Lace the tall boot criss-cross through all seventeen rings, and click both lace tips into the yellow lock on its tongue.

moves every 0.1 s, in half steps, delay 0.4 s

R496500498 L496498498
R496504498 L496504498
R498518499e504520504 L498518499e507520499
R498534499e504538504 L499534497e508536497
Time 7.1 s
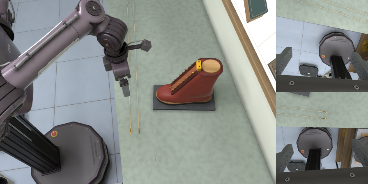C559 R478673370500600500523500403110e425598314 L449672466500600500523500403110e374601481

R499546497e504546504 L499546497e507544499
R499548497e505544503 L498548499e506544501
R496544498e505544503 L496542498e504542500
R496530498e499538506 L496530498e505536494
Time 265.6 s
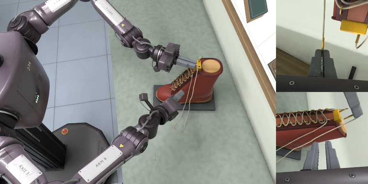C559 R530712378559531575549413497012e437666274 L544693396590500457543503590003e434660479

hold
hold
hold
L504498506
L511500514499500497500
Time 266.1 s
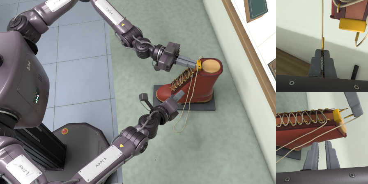C559 R530712377559531575549413497012e437666274 L544693397590500456544500590003e434661479

L515500519
L516500522
L517500520
L513502518
L507504513
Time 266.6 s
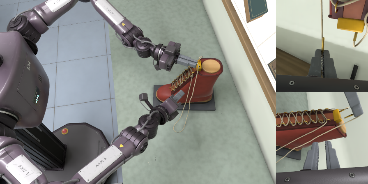C559 R530712377559531575549413497012e437666274 L545693398590499456544500590003e434662479

L504508509
L503508504
L498504499
L496502498
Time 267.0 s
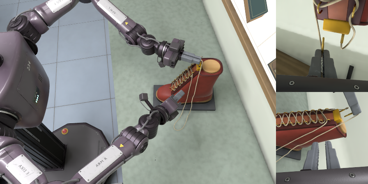C559 R530712378559531575549413497012e437666274 L549693402590499456544500590003e434663479

L496504500
L497506501
L497506501
L498506499
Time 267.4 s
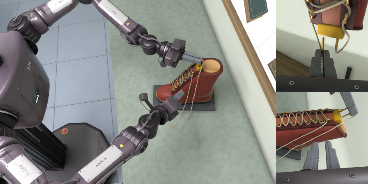C559 R530712378559531575549413497012e437666274 L550695403590499456544500590003e435664479

L496508498
L496506500500500500500
hold
hold
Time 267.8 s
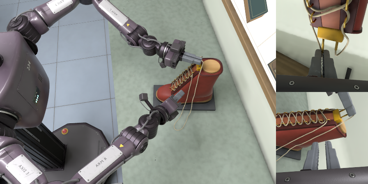C559 R530712377559531575549413497012e437666274 L550697403590499456544500590003e435664479

L498504499
L498508499
L498514499
L498520499
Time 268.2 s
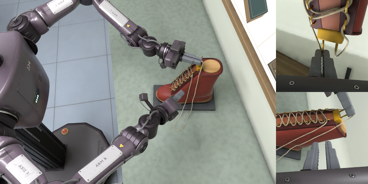C559 R530712377559531575549413497012e437666274 L550697403590498457543500590003e435665479

L498522499
L498528499e504524496
L498532499e503526499
L498530499e503520499
L498526499e504512497
